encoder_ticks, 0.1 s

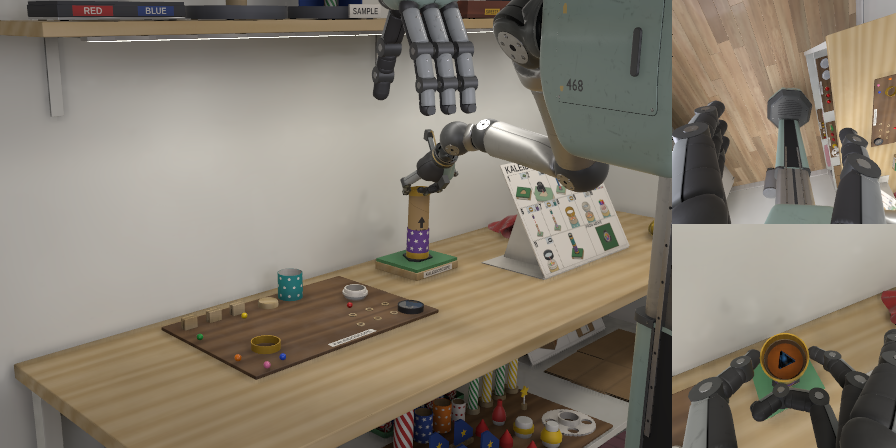R joints -38 13 89 90 -29 -43 141, -77 -871 211, -4 -76 -64, -100 1 4, 53, tips 0 -36 145, 23 104 128, 0 35 146, -23 -22 98. L joints 145 20 -120 104 -71 47 -102, 476 99 553, 0 0 -100, 0 -100 0, 126, tips 0 76 145, 23 -74 147, 0 -74 147, -23 -74 147. Torso joints 879. Base. Camera 894 872 634, -38 -89 -25, -92 39 0
1615,2198,3060,3067,1715,1558,3652,53,0,-36,145,23,104,128,0,35,146,-23,-22,98,3694,2278,687,3230,1242,2585,888,126,0,76,145,23,-74,147,0,-74,147,-23,-74,147,879,0,0,2048

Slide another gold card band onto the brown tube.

1625,2198,3073,3056,1696,1572,3663,50,0,-35,145,23,104,128,0,34,146,-23,-22,98,3694,2278,687,3230,1242,2585,888,126,0,76,145,23,-74,147,0,-74,147,-23,-74,147,879,0,0,2048
